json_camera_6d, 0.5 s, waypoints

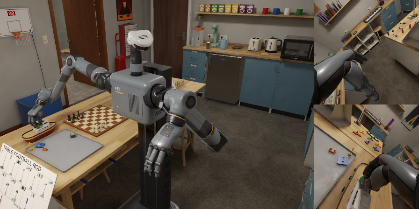R -831 137 1647, 0 92 38, -55 32 -77, 12, tips 16 33 123, 25 62 124, 6 61 124, -14 43 56. L 10 193 808, 0 91 42, 62 -33 72, 96, tips 17 13 122, 29 -106 123, 6 -107 125, -18 -107 121. Base. Camera 914, 0 -91 -42
{"right": {"position": [-0.831, 0.137, 1.647], "rotation": [0.835, 0.214, -0.507, -0.550, 0.318, -0.772], "gripper": 0.012, "thumb": [0.016, 0.033, 0.123], "index": [0.025, 0.062, 0.124], "middle": [0.006, 0.061, 0.124], "ring": [-0.014, 0.043, 0.056]}, "left": {"position": [0.010, 0.193, 0.808], "rotation": [-0.788, -0.259, 0.559, 0.616, -0.325, 0.718], "gripper": 0.096, "thumb": [0.017, 0.013, 0.122], "index": [0.029, -0.106, 0.123], "middle": [0.006, -0.107, 0.125], "ring": [-0.018, -0.107, 0.121]}, "base": [0.000, 0.000, 0.000]}

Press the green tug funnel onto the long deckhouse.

{"right": {"position": [-0.831, 0.143, 1.650], "rotation": [0.835, 0.207, -0.509, -0.550, 0.325, -0.769], "gripper": 0.001, "thumb": [0.022, 0.071, 0.104], "index": [0.023, 0.042, 0.116], "middle": [0.006, 0.046, 0.116], "ring": [-0.013, 0.042, 0.057]}, "left": {"position": [0.006, 0.192, 0.808], "rotation": [-0.788, -0.256, 0.560, 0.616, -0.327, 0.717], "gripper": 0.096, "thumb": [0.017, 0.013, 0.122], "index": [0.029, -0.106, 0.123], "middle": [0.006, -0.107, 0.125], "ring": [-0.018, -0.107, 0.121]}, "base": [0.000, 0.000, 0.000]}
